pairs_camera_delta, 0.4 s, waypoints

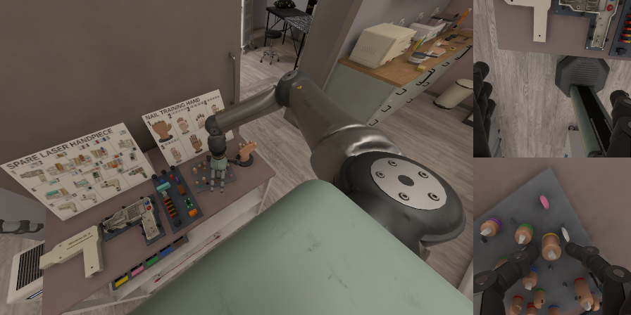R -81 83 813, -1 63 77, -11 77 -63, 28, tips 0 -23 145, 23 103 129, 0 22 147, -23 103 129. L -491 181 304, 0 60 80, 82 -46 34, 126, tips 0 76 145, 23 -74 147, 0 -74 147, -23 -74 147. Base. Head -35 53. Camera 743, 0 -60 -80

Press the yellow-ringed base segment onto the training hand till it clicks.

R: position x=+0 y=+0 z=+0 rotation rx=-0.1 ry=+0.0 rz=+0.0 grip=-11 thumb thumb_x=+0 thumb_y=+5 thumb_z=+0 index index_x=+0 index_y=+0 index_z=+0 middle middle_x=+0 middle_y=-5 middle_z=+0 ring ring_x=+0 ring_y=+0 ring_z=+0 | L: position x=+0 y=+0 z=+0 | base forward=+0 left=+0 turn_left=+0.0
